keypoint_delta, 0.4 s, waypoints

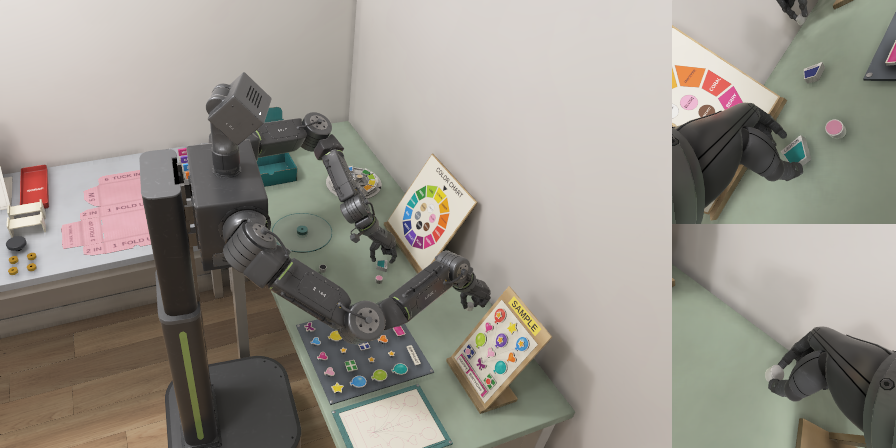R 431 1200 1129, 0 100 0, 96 1 26, 9, tips 13 23 104, 13 52 105, 5 38 53, -8 36 47, -19 35 43. L 201 1235 1337, 0 100 0, -99 0 10, 26, tips 12 -13 105, 13 -66 106, 5 -37 62, -8 -34 55, -18 -33 50. Base. Camera 1265, 3 64 77, 100 -5 0

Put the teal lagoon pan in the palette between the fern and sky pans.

R500500500509500502491500497t501511497i502489497m500500500r500500500l500499501 L500516500496500501505500500t500500500i500500500m500501500l500500500 B500500500
